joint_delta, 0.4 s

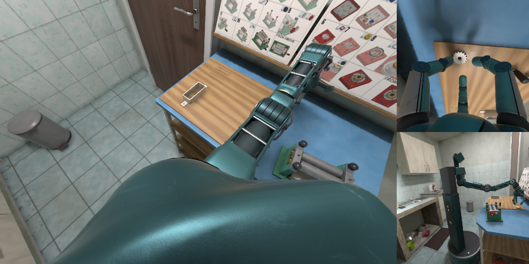R joints 60 67 41 -14 -74 -155, 383 -571 66, 3 5 -100, -8 100 5, 44, tips 0 -30 153, 26 15 152, -26 15 152. Torso joints 533. Base. Camera 91 -22 589, 45 -16 -88, -34 -94 0

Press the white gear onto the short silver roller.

R488495499479525485501i500500500m500500500 B500500500
